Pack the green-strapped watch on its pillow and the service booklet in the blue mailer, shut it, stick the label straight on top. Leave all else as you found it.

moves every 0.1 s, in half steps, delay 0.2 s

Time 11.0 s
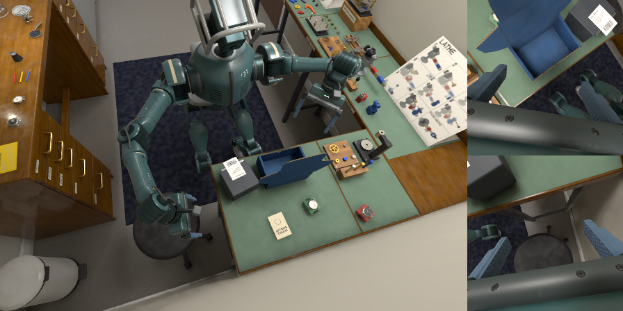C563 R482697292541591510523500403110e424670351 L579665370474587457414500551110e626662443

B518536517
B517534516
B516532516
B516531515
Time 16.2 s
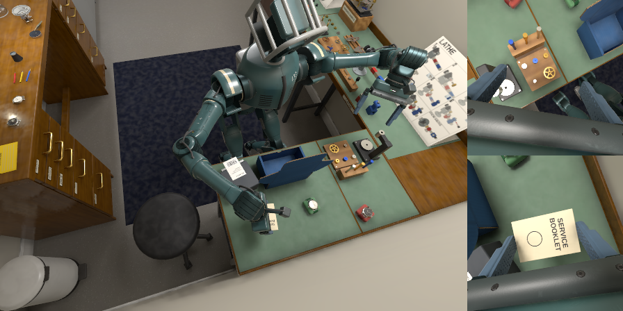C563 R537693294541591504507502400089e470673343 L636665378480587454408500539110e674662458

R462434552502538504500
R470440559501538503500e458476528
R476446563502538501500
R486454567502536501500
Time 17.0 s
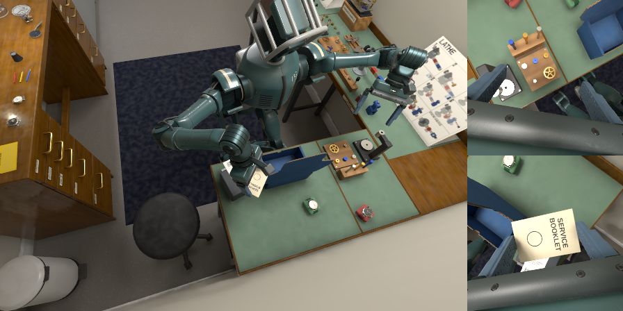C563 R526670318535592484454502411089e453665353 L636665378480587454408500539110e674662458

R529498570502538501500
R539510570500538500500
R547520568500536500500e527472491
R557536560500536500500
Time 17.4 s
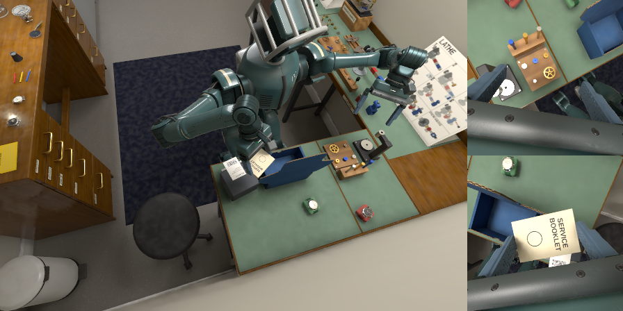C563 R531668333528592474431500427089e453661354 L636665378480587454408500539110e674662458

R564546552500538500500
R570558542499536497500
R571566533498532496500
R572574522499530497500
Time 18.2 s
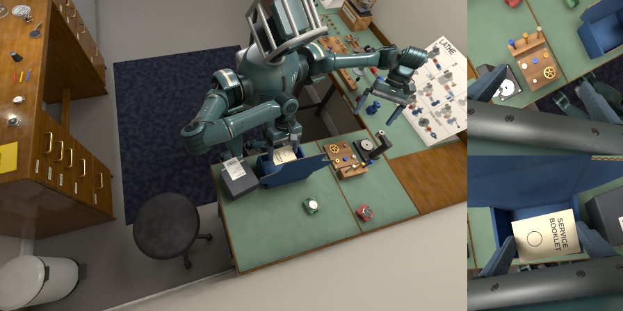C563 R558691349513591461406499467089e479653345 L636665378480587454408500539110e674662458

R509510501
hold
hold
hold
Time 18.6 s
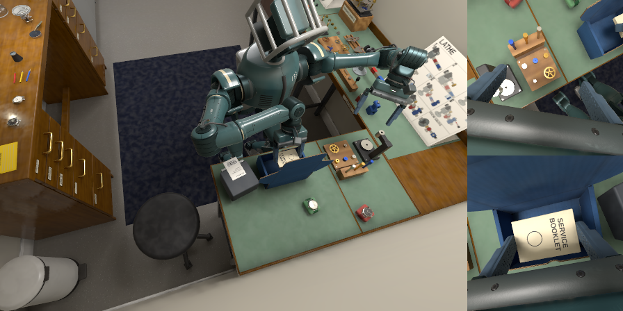C563 R563696349511590459404500473089e487653343 L636665379480587454408500539110e674662458

hold
R501514498
R502532494
R504552490
R504562490
R503566492
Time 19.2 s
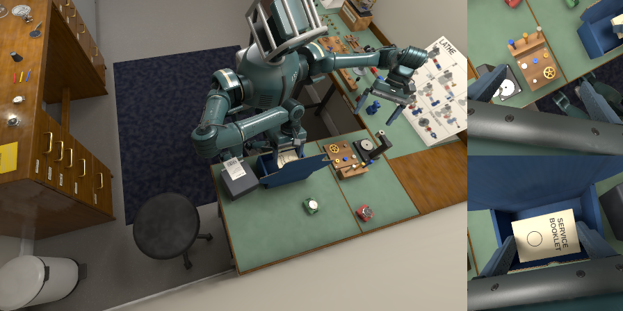C563 R563699349511590459404500473089e487655343 L636665379480587454408500539110e674662458

R502566494
R502562494
R503554495
R502542497
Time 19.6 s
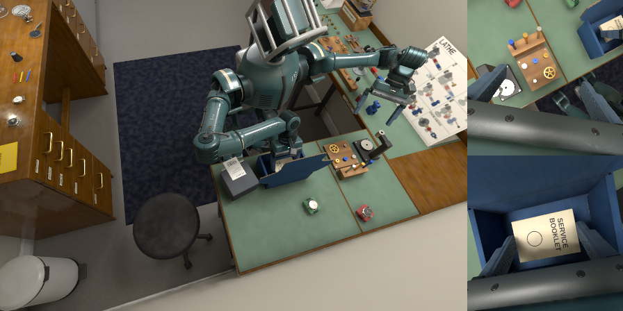C563 R563712347511590459404500473089e487662340 L636665379480587454408500539110e674662458

R501532498502500501513
R501516498
hold
hold
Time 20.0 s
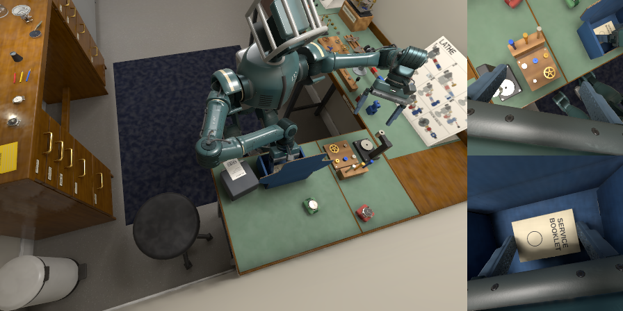C563 R564722346511591459404499473094e488667339 L636665378480587454408500539110e674662458

hold
hold
R499482502498500499500e498484503
R498460503
R497434508
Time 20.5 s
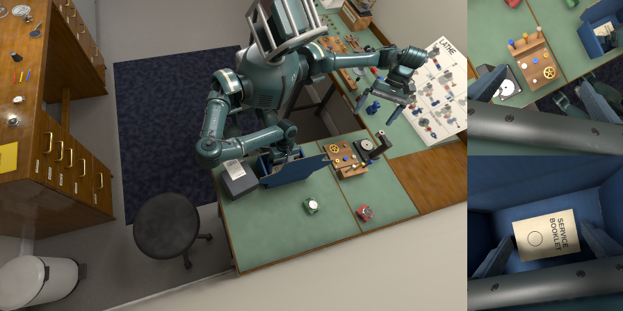C563 R564722346511591460404500473102e488667339 L636665379480587454408500539110e674662458

R496422510
R492418509
R487420506500496500486
R466424497499482502500
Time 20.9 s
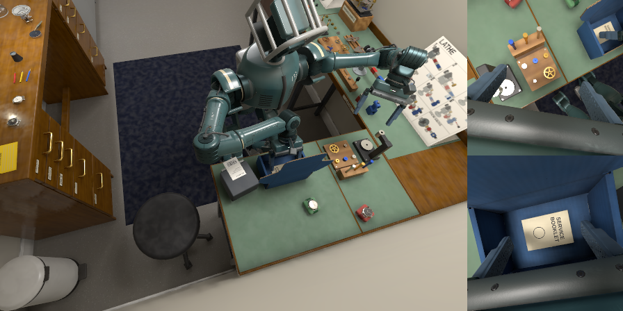C563 R563708348512590459404500472102e487661341 L636665378480587454408500539110e674662458

R448430493499470502479
R439438488499462502500
R442444487499460502487 L498502496
R450452485499460502500 L493510477500506500500
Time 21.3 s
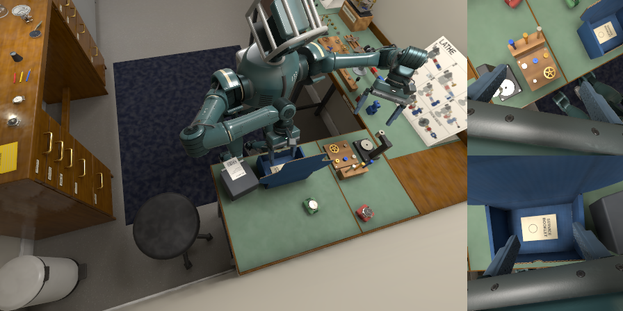C563 R555693347517591461409499459077e478656344 L636665378480587454408500539110e674662458

R456458484500462500490e432516528 L487520454501512503494
R460462481500462500500e440516528 L481530426500520504500
R464466482498460499491 L477536410498524503493
R467470481498460499500 L476538404498524503500
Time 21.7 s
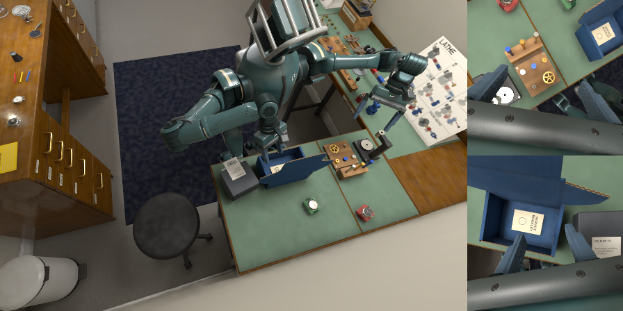C563 R545683344527591468424499435058e462659350 L634668372476586455410499544104e674662454

R470476481499462497492 L476538404499524502496
R472480480499462497500 L476540404499524502500
R476484478499460497493 L473540405499526502495
R479486477499460497500 L469540407497526501500
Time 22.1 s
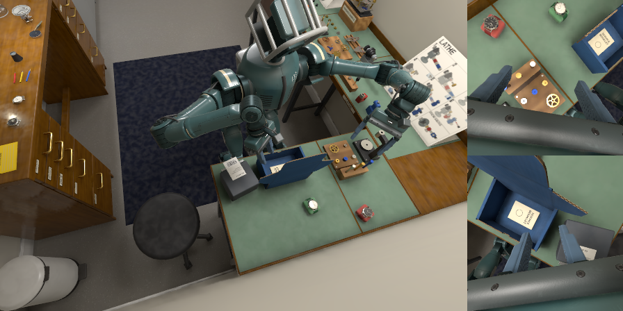C563 R538677341537590476446500416042e452663354 L629676352467586460420497560096e670665438

R480490475499462497493 L462540410498524499496
R481494474499462497500 L456542413498524499500
R484496473499460497500 L447542419499526497496
R487500473498460496500 L437544427499524497500
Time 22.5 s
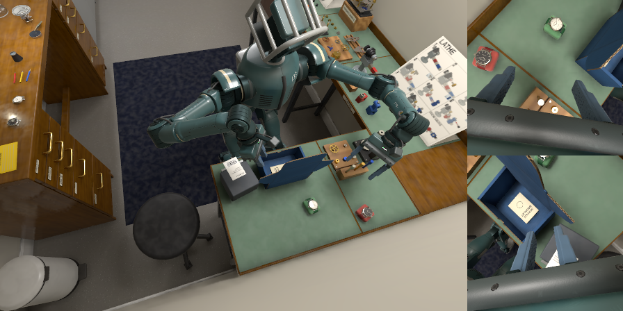C563 R533674336544589488471501404028e448667357 L622684333460585466432497573087e661667421

R487504473498462496500 L428544435498524496500
R488506471498462496500 L418544446498522496500
R492508469498460496500e511502490 L416542456500520496500
R493512467498460496500e515498488 L425536469500516496500
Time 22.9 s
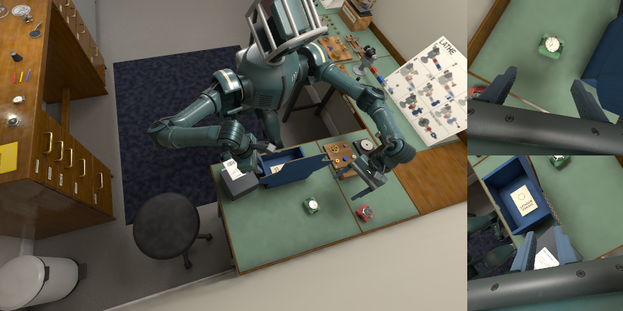C563 R530675330548588501499501400028e448670356 L608694318457586474447499585083e645669405

R494514468498464496500 L439526480500512496500
R496510481499478497500 L465514492
L487504499500502500500
hold
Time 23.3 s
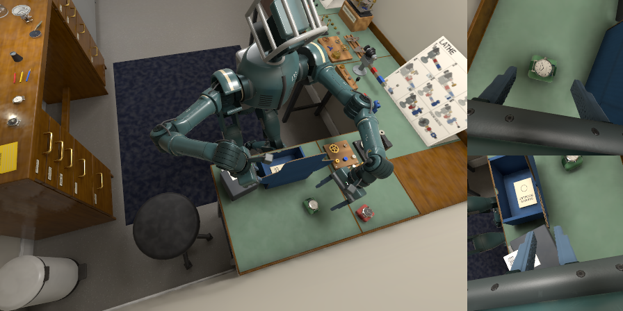C563 R529677323549586513526500403028e450670354 L594701312457588479456500590083e631671396

R502500501499500502500
hold
L501502498
L498518496
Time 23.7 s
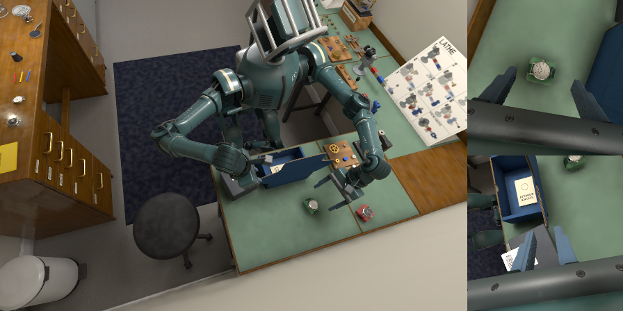C563 R529677323548587514527500404028e451670354 L593701312456588479456500590083e630671396

L494536494500502500500
L491554492500504500500
L489564491
L488566493
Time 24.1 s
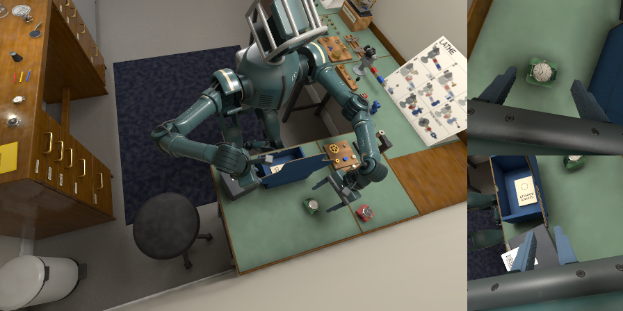C563 R529677323548587514527500404028e451670354 L592706311456587479457500590083e629673395

L487560494500500500495
L489548495
L492536497
L497520498
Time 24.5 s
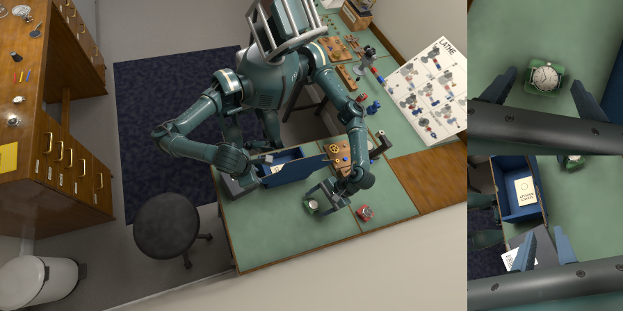C563 R529677323548587514527500404028e451670354 L590719310456588480458500591078e628679394

hold
hold
L500498500500500500477
hold
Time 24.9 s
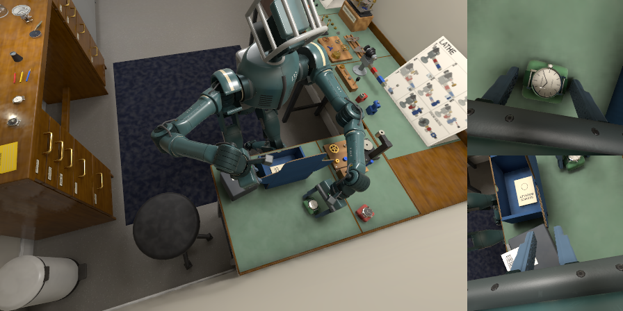C563 R529677323548587514527500404028e451670354 L589723310456588480458500591078e628682394

hold
hold
hold
hold
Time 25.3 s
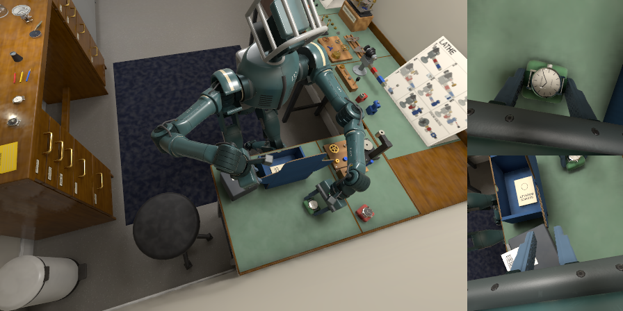C563 R529677323548587514527500404028e451670354 L589722310456588480458500591059e628682394

L500500500500500500495
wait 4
L506474502
L513448506
L521428511498496499500
L526424519498492499500
L536414525498484499500
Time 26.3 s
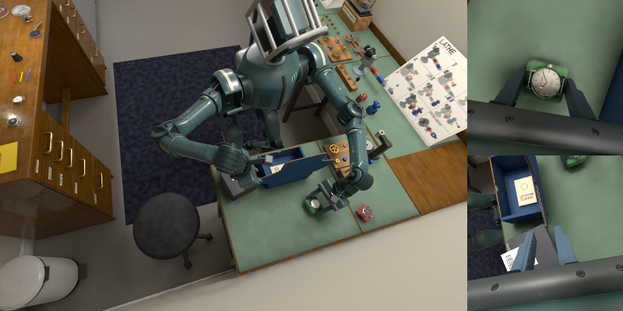C563 R529677323548587514527500404028e451670354 L590717310456588480458500591058e628679394

L545406533496476500500
L548406540496474500500
L546406543496472500500
L537408550497468498500
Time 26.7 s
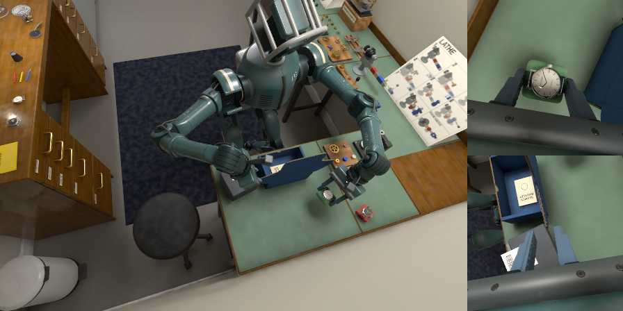C563 R529677323548587514527500404028e451670354 L597700315460587473448502585058e638671400

L530412557497466498500
L519422564496464500500
L509434567497460501500e539456558
L494452569497460501500
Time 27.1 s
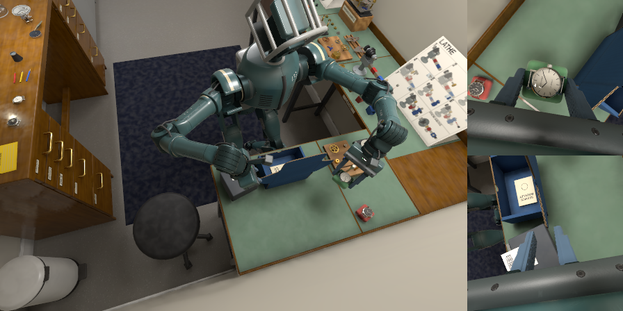C563 R529677323548587514527500404028e451670354 L606681325468587462430505572058e650662410

L480466568497460501500
L468482565498460503500
L458492563498460503500
L446508556499462502500
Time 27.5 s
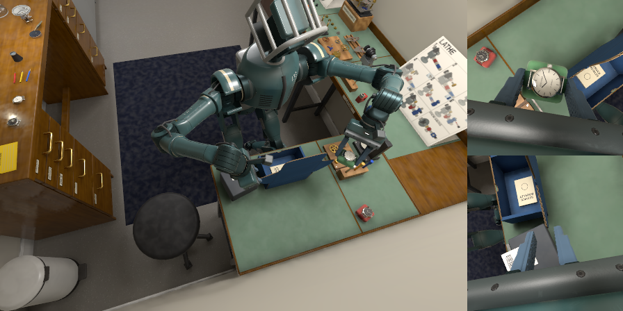C563 R529677323548587514527500404028e451670354 L605670340479585452413507549058e657654421

L437520550501460503500
L429534540502460504500
L423544532502460504500
L418554517502462504500
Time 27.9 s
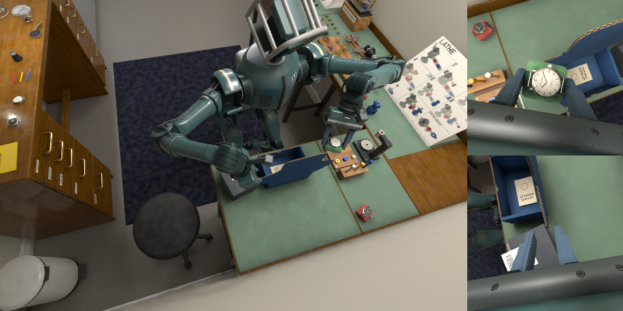C563 R529677323548587514527500404028e451670354 L594671352492585447403505523058e655648424

L415562503502462504500
L416568487504462505500
L422566474504466505500
L435558468502472504500
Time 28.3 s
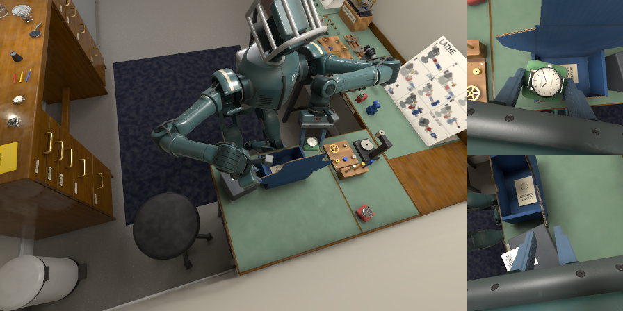C563 R529677323548587514527500404028e451670354 L577682356505586449400502495058e643643415

L453544470502478504500
L476524482501488503500
hold
L500500500
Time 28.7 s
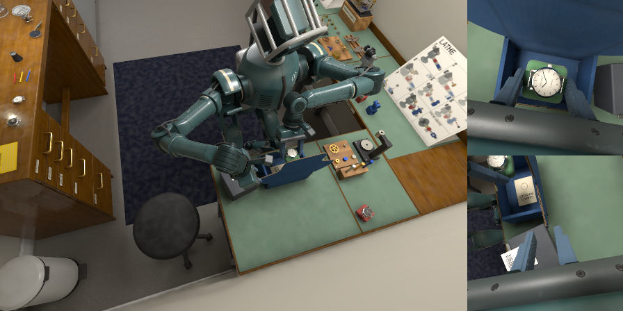C563 R529677323548587514527500404028e451670354 L563694350513587453403500474058e626644403

hold
L500502500
L501514498
L499530497e498506496
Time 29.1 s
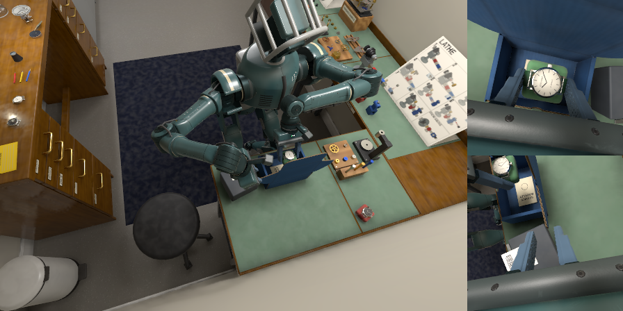C563 R529677323548587514527500404028e451670354 L562695350513587453404500473058e625645403

L499546494
L499554494
L502560494
L502560494
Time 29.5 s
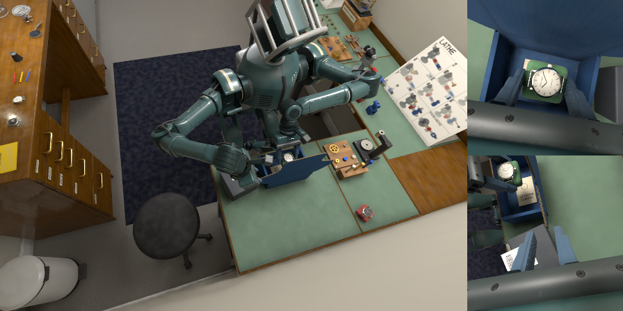C563 R529677323548587514527500404028e451671354 L562701349513587453404500473058e625647402

L502554494
L500548496
L500538496
L502528497500502500513
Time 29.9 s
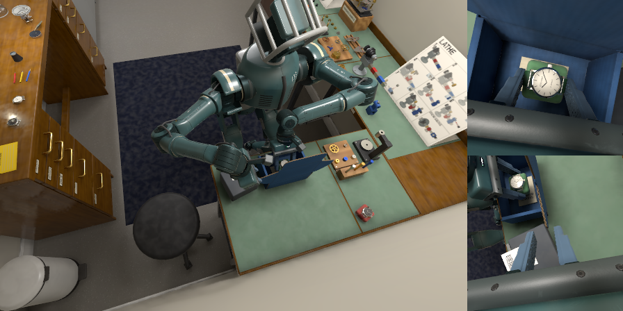C563 R529677323548587514527500404028e451670354 L563713347513587453404500473058e625652399

L501514498
L500506500500500500500
hold
hold
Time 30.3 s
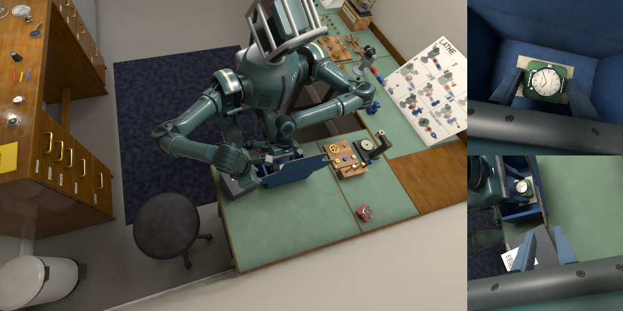C563 R529677323548587514527500404028e451670354 L563719347513587453404500473071e625655398

hold
L500470504
L497442508
L499426509
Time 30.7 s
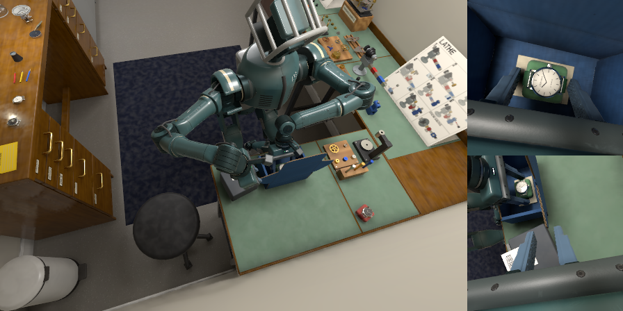C563 R529677323548587514527500404028e451670354 L563719347513588453404500473071e625656398

L499428509
L497428508
L496434510
L498458506
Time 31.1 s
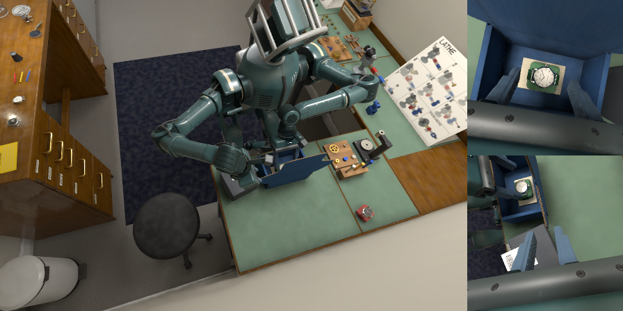C563 R529677323548587514527500404028e451670354 L562704349513587453404500473071e625649400

L499484502
hold
hold
B499500499
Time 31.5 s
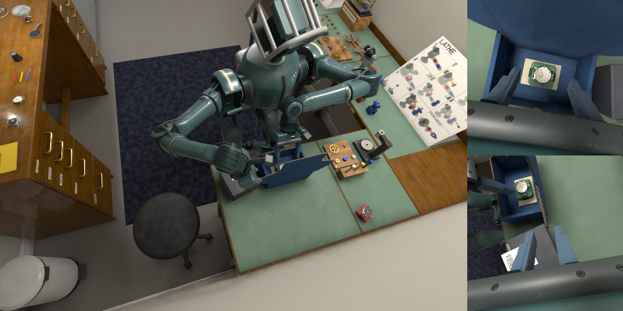C563 R529677323548587514527500404028e451670354 L562697350513587453404500473071e625645402

B494500490
B484500473
L499500502 B474500454
B466500441
B462500436
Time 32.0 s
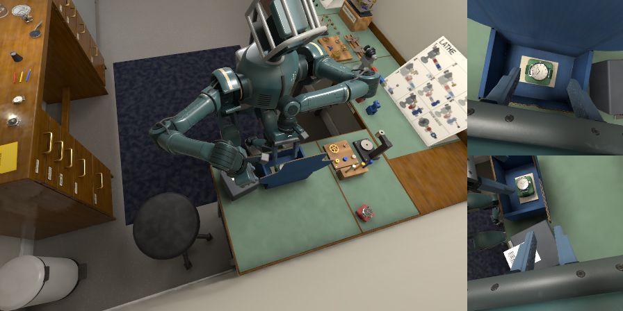C563 R524678326548587512524500403028e447670359 L558697351511588453403500476071e622645402

B463501438
B469501447
B479500462
B489500481
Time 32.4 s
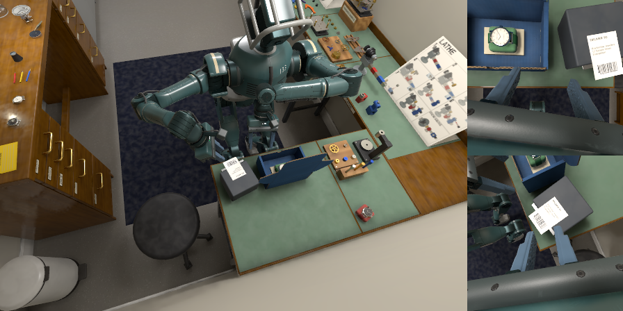C563 R495677345550587503507500400028e426670391 L533697364503587452400500494071e606645402

hold
hold
hold
hold
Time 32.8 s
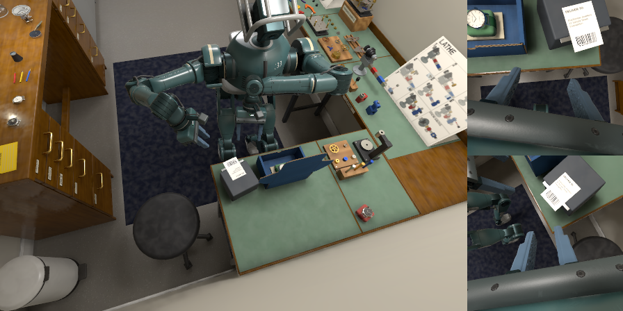C563 R485677354550587500500500400028e419671405 L524697371500587451400500501071e600645404

hold
hold
L522492496500510500497
L546480493502520501491
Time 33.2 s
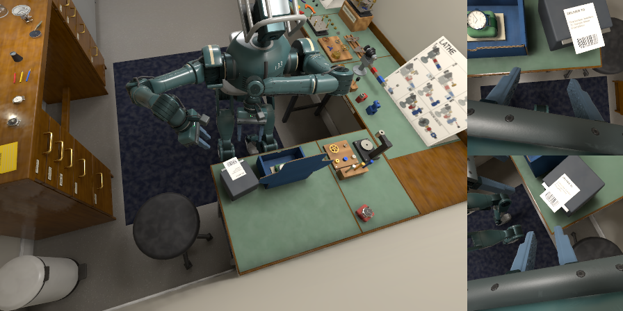C563 R486677354550587500500500400028e419670404 L525697370500587452400500501071e600645403

L570470487502528501500
L583464487502534499494
L592460485502538499500
L594460486504540501494
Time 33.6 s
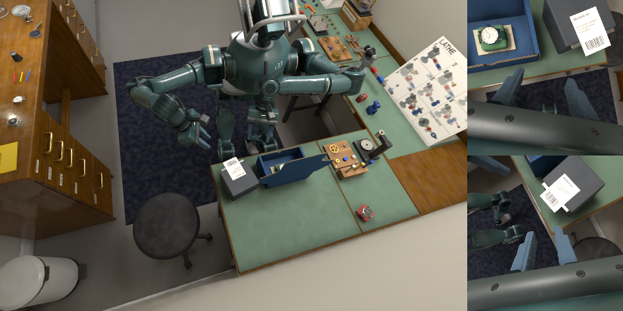C563 R486677354550587500500500400028e419670404 L536692368492588453401500516058e611646405

L594460486504540501500
R503500497 L594460486502540501495
R519500487500496500500 L594462486502538501500
R539500474500492500500 L592466484500538500494
